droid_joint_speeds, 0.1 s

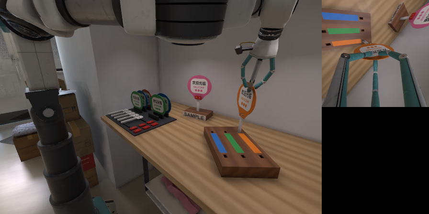R joints 64 69 -52 85 90 -76 -1, 656 -497 1084, 38 27 -88, 88 17 44, 20, tips 0 -17 199, 14 8 199, -14 8 199. Torso joints 452. Base. Camera -16 -716 1209, 61 73 -31, 75 -66 -4

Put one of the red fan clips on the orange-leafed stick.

[0.12, 0.08, 0.07, 0.01, 0.07, -0.18, -0.03, 0.89, 0.000, 0.000, 0.000, 0.000, 0.000, 0.000, 0.000, 0.000, 0.000, 0.000, 0.000, 0.000, 0.00]
